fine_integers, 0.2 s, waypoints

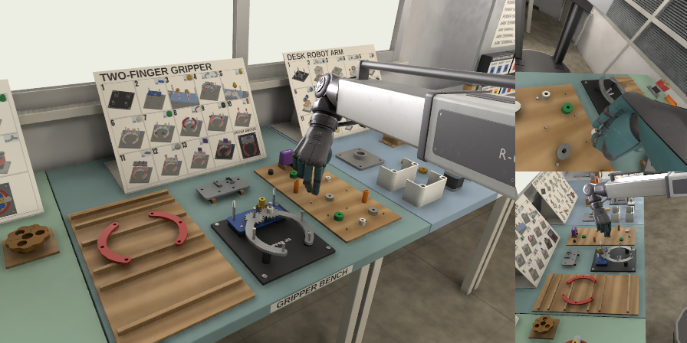R 686 -120 51, 0 0 -100, -56 83 0, 4, tips 15 38 121, 24 59 122, 6 56 122, -8 29 71, -17 31 62. Base. Camera 83 401 510, 75 -45 -48, -49 -87 5
68553,-11993,5087,9150,-30010,-2,424,1514,3796,12127,2399,5885,12208,587,5556,12241,-827,2934,7124,-1653,3059,6168,0,0,0

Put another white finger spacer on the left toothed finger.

67434,-4205,8776,9009,-30038,-10,0,1613,4895,11750,2288,5321,12043,562,4983,11990,-821,2801,6613,-1634,3074,5755,10,-12,0
